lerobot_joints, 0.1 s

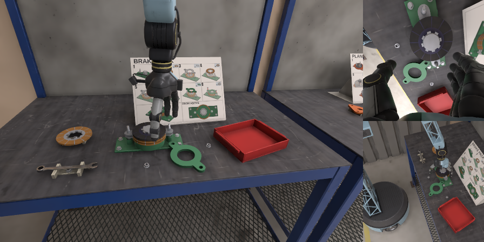R joints 42 63 8 100 -20 18 5, 583 -377 116, 1 1 -100, 91 -41 1, 138, tips 0 -82 176, 30 79 178, 0 79 178, -30 79 178. Torso joints 893. Base. Camera -1 -283 447, 84 -24 -49, -25 -97 4
{"j1.pos": 42.0, "j2.pos": 63.5, "j3.pos": 7.6, "j4.pos": 99.6, "j5.pos": -20.4, "j6.pos": 18.0, "j7.pos": 5.0, "grip.pos": 90, "thumb_x.pos": 0.0, "thumb_y.pos": -82.0, "thumb_z.pos": 176.0, "index_x.pos": 30.3, "index_y.pos": 79.5, "index_z.pos": 178.1, "middle_x.pos": 0.0, "middle_y.pos": 79.1, "middle_z.pos": 178.1, "ring_x.pos": -30.3, "ring_y.pos": 79.4, "ring_z.pos": 178.5, "t1.pos": 892.5, "forward.pos": 0.0, "left.pos": 0.0, "turn_left.pos": 0.0}

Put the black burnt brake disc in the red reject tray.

{"j1.pos": 40.3, "j2.pos": 63.9, "j3.pos": 8.7, "j4.pos": 98.6, "j5.pos": -23.8, "j6.pos": 19.3, "j7.pos": 0.4, "grip.pos": 90, "thumb_x.pos": 0.0, "thumb_y.pos": -81.4, "thumb_z.pos": 176.0, "index_x.pos": 30.3, "index_y.pos": 79.7, "index_z.pos": 178.0, "middle_x.pos": 0.0, "middle_y.pos": 79.8, "middle_z.pos": 178.0, "ring_x.pos": -30.3, "ring_y.pos": 79.6, "ring_z.pos": 178.5, "t1.pos": 892.5, "forward.pos": 0.0, "left.pos": 0.0, "turn_left.pos": 0.0}
